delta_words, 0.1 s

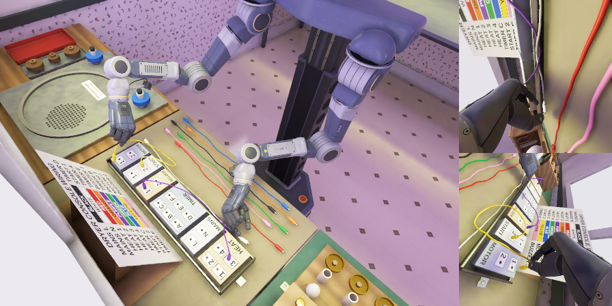R -311 782 657, -35 91 -23, 55 0 -84, 0, tips 15 39 125, 16 53 126, 7 44 67, -10 41 59, -22 40 54. L 99 888 408, 44 57 -69, 83 3 55, 11, tips 15 -29 125, 15 -65 126, 7 -44 75, -10 -40 66, -21 -39 59. Base. Camera 920, 5 78 63, 100 -7 0

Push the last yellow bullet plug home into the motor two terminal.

R right 7 down 1 away 7 cw 4t500509497i501493497m500500500r500500501l501500501 L right 0 open 1t500500500i500500500m500500500r500500500l501500500 B500500500
